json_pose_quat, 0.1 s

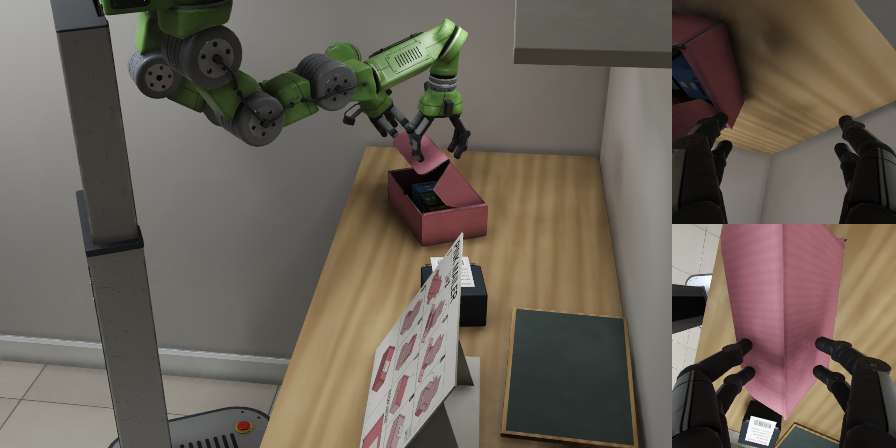R 607 -37 1048, -6 0 -100, 100 -2 -6, 70, tips 18 -43 147, 18 43 146, -18 43 146, -18 -44 147. L 616 217 983, 55 -6 -83, -5 99 -11, 124, tips 18 70 147, 18 -71 147, -18 -71 147, -18 71 147. Base. Camera -163 -1822 1931, 25 84 -48, 95 -30 -3
{"right": {"position": [0.607, -0.037, 1.048], "rotation": [0.024, -0.715, -0.699, 0.022], "gripper": 0.070, "thumb": [0.018, -0.043, 0.147], "index": [0.018, 0.043, 0.146], "middle": [-0.018, 0.043, 0.146], "ring": [-0.018, -0.044, 0.147]}, "left": {"position": [0.616, 0.217, 0.983], "rotation": [0.286, -0.041, 0.956, -0.043], "gripper": 0.124, "thumb": [0.018, 0.070, 0.147], "index": [0.018, -0.071, 0.147], "middle": [-0.018, -0.071, 0.147], "ring": [-0.018, 0.071, 0.147]}, "base": [0.000, 0.000, 0.000]}

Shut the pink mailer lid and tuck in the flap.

{"right": {"position": [0.608, -0.037, 1.047], "rotation": [0.022, -0.715, -0.699, 0.021], "gripper": 0.069, "thumb": [0.018, -0.042, 0.146], "ring": [-0.018, -0.039, 0.147]}, "left": {"position": [0.625, 0.215, 0.976], "rotation": [0.224, -0.058, 0.971, -0.058], "gripper": 0.126, "thumb": [0.018, 0.075, 0.147], "index": [0.018, -0.074, 0.147], "middle": [-0.018, -0.074, 0.146], "ring": [-0.018, 0.074, 0.147]}}
